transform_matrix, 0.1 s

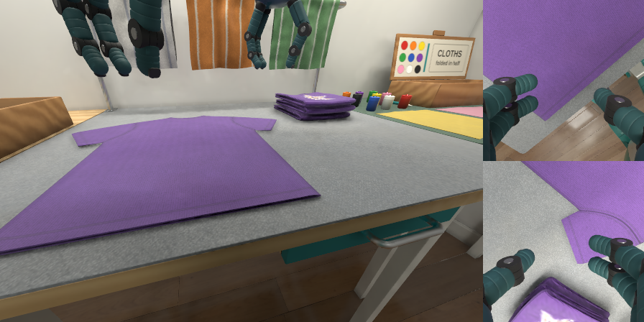R 566 -198 935, 0 -1 -100, 76 65 -1, 51, tips 0 -36 145, 12 31 147, -12 31 147. L 393 33 928, 0 1 -100, -76 -65 0, 53, tips 0 38 146, 12 -32 147, -12 -32 147. Base. Head -15 28. Camera 181 -24 919, 85 -23 -47, -26 -97 0
right matrix: -0.647 0.762 -0.002 0.566 0.762 0.647 -0.007 -0.198 -0.004 -0.006 -1.000 0.935; gripper: 0.051; thumb: 0.000 -0.036 0.145; index: 0.012 0.031 0.147; middle: -0.012 0.031 0.147
left matrix: 0.654 -0.756 -0.003 0.393 -0.756 -0.654 0.007 0.033 -0.007 -0.002 -1.000 0.928; gripper: 0.053; thumb: 0.000 0.038 0.146; index: 0.012 -0.032 0.147; middle: -0.012 -0.032 0.147
base: 0.000 0.000 0.000
head: -0.263 0.489

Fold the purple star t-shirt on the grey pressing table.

right matrix: -0.529 0.849 -0.004 0.578 0.849 0.529 -0.006 -0.200 -0.003 -0.006 -1.000 0.919; gripper: 0.044; thumb: 0.000 -0.032 0.145; index: 0.012 0.030 0.146; middle: -0.012 0.030 0.146
left matrix: 0.531 -0.847 0.004 0.385 -0.847 -0.531 0.000 -0.003 0.002 -0.003 -1.000 0.914; gripper: 0.043; thumb: 0.000 0.029 0.144; index: 0.012 -0.028 0.145; middle: -0.012 -0.028 0.145
